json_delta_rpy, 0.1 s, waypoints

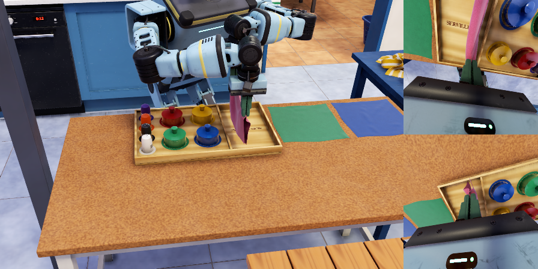R 580 -174 170, 1 -1 -100, -46 -89 0, 2. L 401 -82 170, 1 -1 -100, -47 -88 0, 2. Base. Camera 1418 -899 838, -69 46 -57, 55 83 0

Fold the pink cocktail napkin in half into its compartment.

{"right": {"position": {"x": -28.8, "y": -2.8, "z": -5.4}, "rotation": {"roll": 0.4, "pitch": 0.2, "yaw": -1.0}, "grip": 0.03}, "left": {"position": {"x": -29.9, "y": -4.5, "z": -6.1}, "rotation": {"roll": 0.2, "pitch": 0.4, "yaw": -0.9}, "grip": 0.03}, "base": {"forward": -0.7, "left": -0.1, "turn_left": 0.0}}
